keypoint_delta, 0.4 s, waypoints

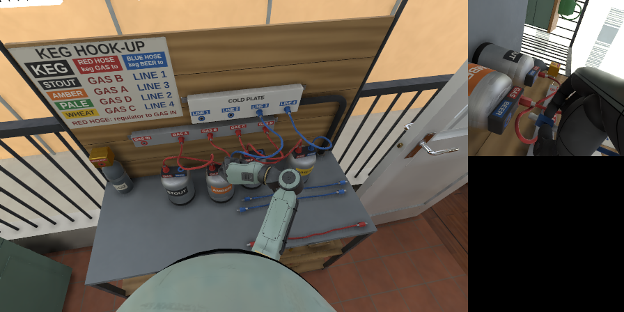R -15 684 522, -33 37 87, -94 -6 -34, 3, tips 22 40 128, 24 71 132, 8 54 76, -14 52 68. Base. Camera 953, 0 78 63, 100 0 0

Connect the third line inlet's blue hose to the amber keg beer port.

R478500539495499500504500503t501513494i503488493m500500500r500499501 B500500500
